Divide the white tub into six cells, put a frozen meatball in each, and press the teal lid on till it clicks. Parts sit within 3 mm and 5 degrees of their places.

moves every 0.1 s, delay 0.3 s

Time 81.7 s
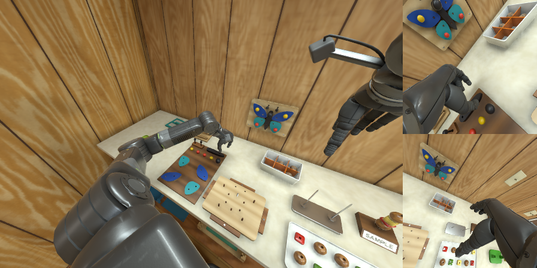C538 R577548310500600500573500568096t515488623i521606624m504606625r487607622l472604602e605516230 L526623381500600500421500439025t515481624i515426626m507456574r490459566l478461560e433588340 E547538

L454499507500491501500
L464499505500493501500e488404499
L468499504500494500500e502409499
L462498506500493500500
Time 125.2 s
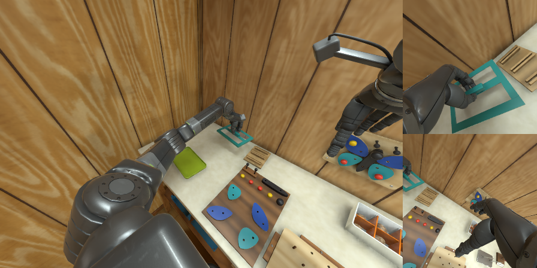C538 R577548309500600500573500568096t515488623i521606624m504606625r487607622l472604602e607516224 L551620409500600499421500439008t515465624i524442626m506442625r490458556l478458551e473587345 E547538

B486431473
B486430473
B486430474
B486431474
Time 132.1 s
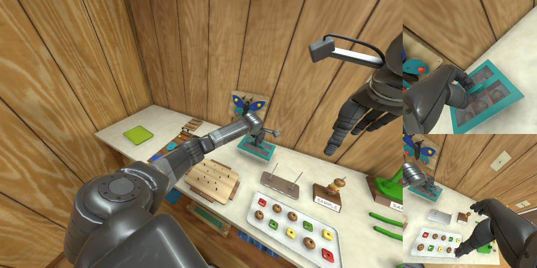C538 R577548310500600500573500568096t515488623i521606624m504606625r487607622l472604602e604516230 L579627392505600500433503426008t516465624i523441626m505443625r490457556l478458551e489593343 E547538

L500508498
L499511498
L499514498
L499517499
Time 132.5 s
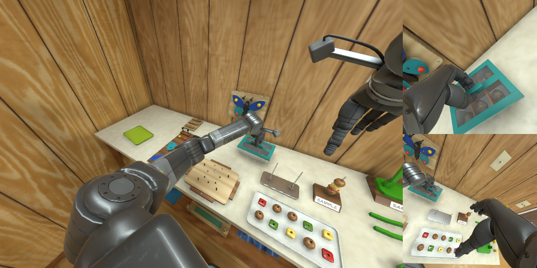C538 R577548310500600500573500568096t515488623i521606624m504606625r487607622l472604602e604516230 L580627392505600500433503426008t516465624i523442626m505443625r490457556l478458551e489593343 E547538

L499518499t502474490
hold
L499512499
L499505499
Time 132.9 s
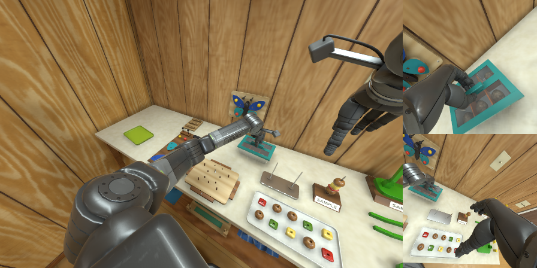C538 R577548310500600500573500568096t515488623i521606624m504606625r487607622l472604602e605516231 L580628393506600500433504426008t516465624i523441626m505443625r490457556l478458551e490593343 E547538

L499499499
L499493499
L499492498
L499492498
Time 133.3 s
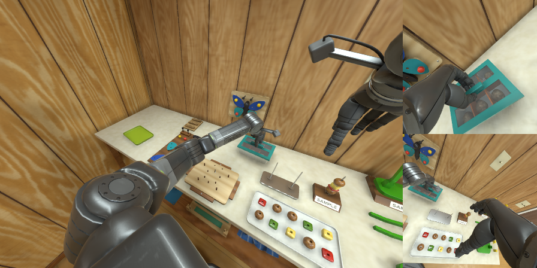C538 R577548310500600500573500568096t515488623i521606624m504606625r487607622l472604602e604516230 L579627392505600499433502426008t516465624i523441626m505443625r490457556l478458551e489593343 E547538

hold
hold
hold
hold
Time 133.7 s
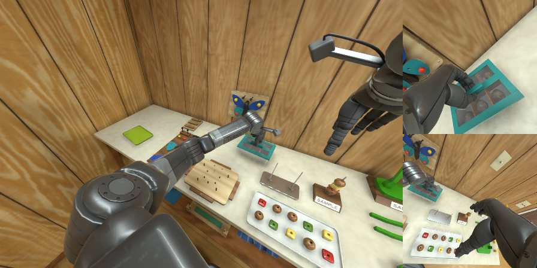C538 R576548310500600500573500568096t515488623i521606624m504606625r487607622l472604602e604516230 L579626391504600499433502426008t516465625i523441626m505442625r490457556l478458551e489593342 E547538

L500501499
L500505499t502480492i499512496m500508496
L500504498t500493498i500504499m500503499
Lt500501500i500499500m500499500
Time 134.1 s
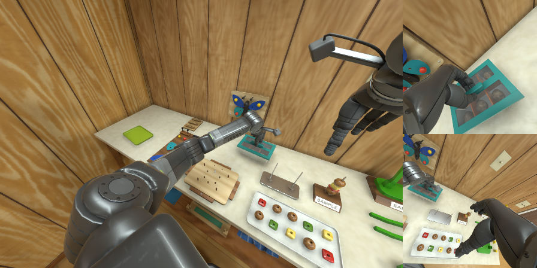C538 R576548310500600500573500568096t515488623i521606624m504606625r487607622l472604602e604516230 L579626391504600499433502426008t516465625i523441626m505442625r490457556l478458551e489593342 E547538

L500500498t500501500i499499500m500499500
L500498498t500502500i499498500m500498500
L500489498t500502500i499498500m500498500
L500478499t500505500i500494500m500494500r500501501l500501501
L500466499t500510500i500490499m500489500r500502504
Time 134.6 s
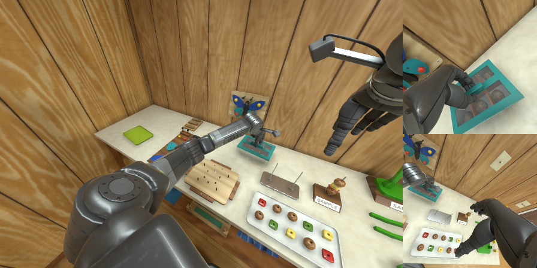C538 R576548310500600500573500568096t515488623i521606624m504606625r487607622l472604602e604516230 L579627391505600499433503426012t516467625i523439626m505441625r490457556l478458551e489593342 E547538

L499459499i501491499m501491500r500501503l500501504
L499455499t499506500i501495499r500501507l500501504
L500455499r500501505l501501506
L500462498r500501505
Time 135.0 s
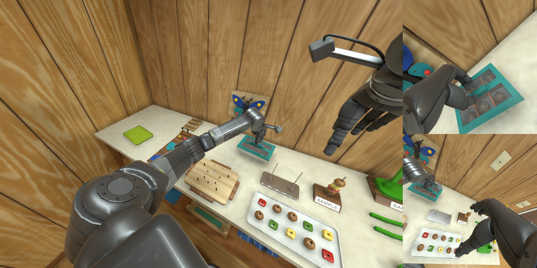C538 R576548310500600500573500568096t515488623i521606624m504606625r487607622l472604602e604516230 L579618391505600499433503426027t516474625i522432626m505432625r490459558l478459552e490589344 E547538

L500471498l501501504
L500484498r500500502l500500502
hold
hold
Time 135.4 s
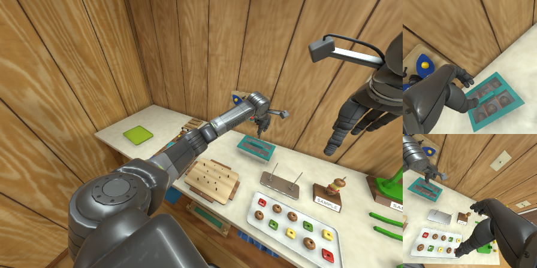C538 R576548310500600500573500568096t515488623i521606624m504606625r487607622l472604602e604516230 L579602391504600499433503426034t515478625i523429625m506429625r490460565l479461558e492583346 E547538

hold
hold
hold
hold
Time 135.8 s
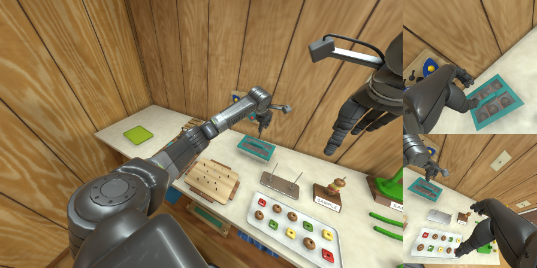C538 R576548310500600500573500568096t515488623i521606624m504606625r487607622l472604602e604516230 L579600391504600499433502426034t515478625i523429625m506429625r490460566l479461559e493582346 E547538

hold
hold
hold
hold
